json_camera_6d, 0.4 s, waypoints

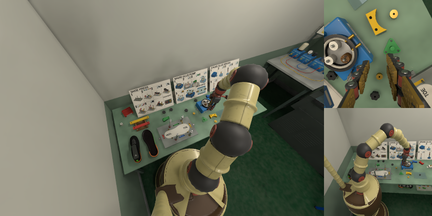R 450 -12 1021, 1 55 83, -19 82 -54, 35. Base. Camera 1014, 0 -55 -83
{"arm": {"position": [0.450, -0.012, 1.021], "rotation": [0.982, 0.149, -0.113, -0.187, 0.821, -0.540], "gripper": 0.035}, "base": [0.000, 0.000, 0.000]}

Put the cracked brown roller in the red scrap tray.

{"arm": {"position": [0.460, -0.080, 1.068], "rotation": [0.890, -0.386, 0.244, 0.456, 0.737, -0.498], "gripper": 0.035}, "base": [0.000, 0.000, 0.000]}
